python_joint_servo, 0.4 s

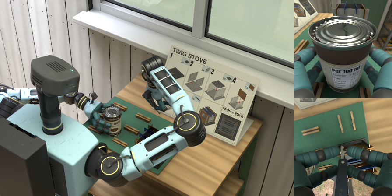R joints 119 39 -99 102 -78 92 -15, 484 -145 195, 19 -5 -98, -24 -97 0, 9, tips 19 -12 109, 19 13 109, -19 12 109, -19 -13 110. L joints 37 59 -56 115 -48 39 -166, 415 38 65, 7 -96 -25, -100 -7 -1, 64, tips 18 39 131, 19 -40 131, -19 -41 131, -19 42 131. Torso joints 581. Base. Camera -690 -845 1415, 64 41 -65, 56 -83 2
right.servo_j([2.075, 0.688, -1.732, 1.781, -1.354, 1.604, -0.260])
right.gripper.move(0.009)
right.move_thumb(0.019, -0.012, 0.109)
right.move_index(0.019, 0.013, 0.109)
right.move_middle(-0.019, 0.012, 0.109)
right.move_ring(-0.019, -0.013, 0.110)
left.servo_j([0.641, 1.038, -0.985, 2.008, -0.846, 0.675, -2.900])
left.gripper.move(0.064)
left.move_thumb(0.018, 0.039, 0.131)
left.move_index(0.019, -0.040, 0.131)
left.move_middle(-0.019, -0.041, 0.131)
left.move_ring(-0.019, 0.042, 0.131)
torso.move(0.581)
base.move(0.000, 0.000, 0.000)

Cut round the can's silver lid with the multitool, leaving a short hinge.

right.servo_j([2.059, 0.857, -1.800, 1.662, -1.500, 1.576, -0.438])
right.move_thumb(0.019, -0.013, 0.109)
right.move_middle(-0.019, -0.009, 0.093)
right.move_ring(-0.019, 0.007, 0.088)
left.servo_j([0.642, 1.037, -0.987, 2.006, -0.846, 0.677, -2.894])
left.gripper.move(0.049)
left.move_thumb(0.018, 0.031, 0.131)
left.move_index(0.020, -0.025, 0.130)
left.move_middle(-0.018, -0.027, 0.131)
left.move_ring(-0.018, 0.028, 0.130)
